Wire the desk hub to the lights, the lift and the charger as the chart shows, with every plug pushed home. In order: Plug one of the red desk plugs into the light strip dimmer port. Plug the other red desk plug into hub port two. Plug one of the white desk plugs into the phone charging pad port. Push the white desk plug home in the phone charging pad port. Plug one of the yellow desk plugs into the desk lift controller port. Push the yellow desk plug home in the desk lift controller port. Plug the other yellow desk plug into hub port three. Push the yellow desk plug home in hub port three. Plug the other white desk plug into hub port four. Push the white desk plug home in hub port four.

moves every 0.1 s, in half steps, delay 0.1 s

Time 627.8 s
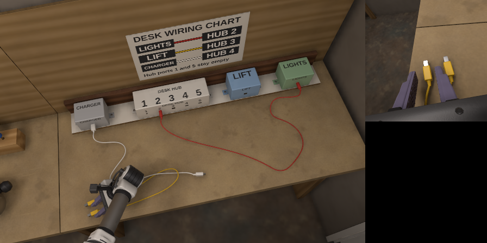C563 R401786313433568470459500591030e428710247

R495528497
R497516501
hold
R500512500498500499469
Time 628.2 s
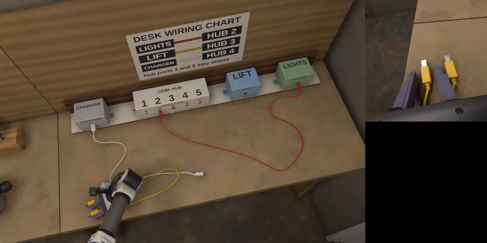C563 R400790312433567470459500591031e429712247

hold
R500512500501500498500
hold
hold
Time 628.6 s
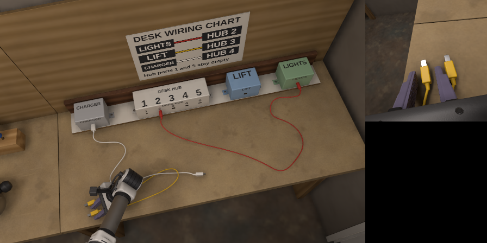C563 R400790312432567470459500591029e429712248

hold
hold
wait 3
R505492503496508495500
R513470510493516493500
